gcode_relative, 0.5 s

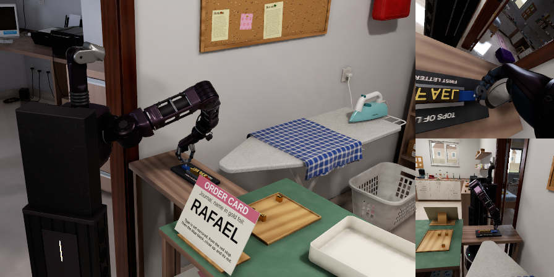R 399 -291 911, 0 0 -100, -33 94 0, 19, tips 13 24 104, 21 56 105, 5 56 105, -9 36 47, -18 35 43. Base. Camera -1348 -766 1805, 89 20 -40, 23 -97 3

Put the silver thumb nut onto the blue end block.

G91 G1 X2.6 Y-1.0 Z-11.8 A-0.5 B-0.4 C0.0 S4.6
